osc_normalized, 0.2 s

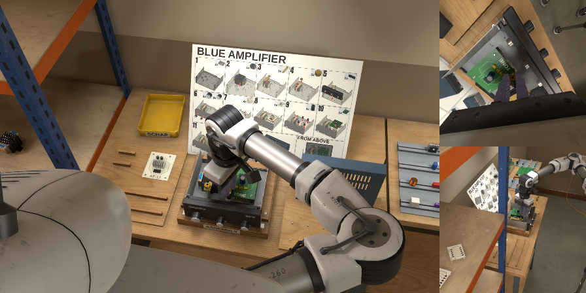R 646 -46 89, 0 0 -100, -91 41 0, 13. Base. Camera 75 -190 961, 61 17 -77, 21 -98 -4

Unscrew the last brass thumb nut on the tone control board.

[0.000, 0.000, 0.000, -0.003, 0.005, 0.722, 0.87, 0.000, 0.000, 0.000]
